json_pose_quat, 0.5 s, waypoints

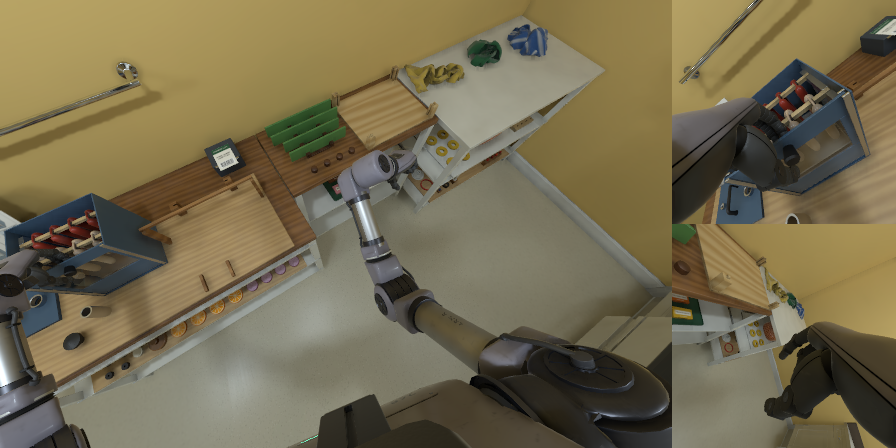R 520 -349 226, -23 -42 -88, 72 -68 14, 40, tips 15 9 124, 24 84 126, 5 44 74, -11 40 66, -27 38 59. L 546 620 245, 3 3 -100, -98 -21 -4, 38, tips 15 -20 124, 23 -73 125, 5 -73 125, -11 -40 63, -27 -38 57. Base. Camera 213 -19 838, 34 -12 -93, -33 -94 0
{"right": {"position": [0.520, -0.349, 0.226], "rotation": [0.158, 0.897, 0.367, -0.190], "gripper": 0.040, "thumb": [0.015, 0.009, 0.124], "index": [0.024, 0.084, 0.126], "middle": [0.005, 0.044, 0.074], "ring": [-0.011, 0.040, 0.066], "little": [-0.027, 0.038, 0.059]}, "left": {"position": [0.546, 0.620, 0.245], "rotation": [0.021, -0.776, 0.630, -0.005], "gripper": 0.038, "thumb": [0.015, -0.020, 0.124], "index": [0.023, -0.073, 0.125], "middle": [0.005, -0.073, 0.125], "ring": [-0.011, -0.040, 0.063], "little": [-0.027, -0.038, 0.057]}, "base": [0.000, 0.000, 0.000]}

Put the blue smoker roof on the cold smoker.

{"right": {"position": [0.521, -0.349, 0.226], "thumb": [0.015, 0.008, 0.124], "index": [0.023, 0.083, 0.126], "middle": [0.005, 0.043, 0.074]}, "left": {"position": [0.537, 0.618, 0.319], "gripper": 0.037, "thumb": [0.015, -0.021, 0.124], "ring": [-0.011, -0.040, 0.066], "little": [-0.027, -0.037, 0.059]}}
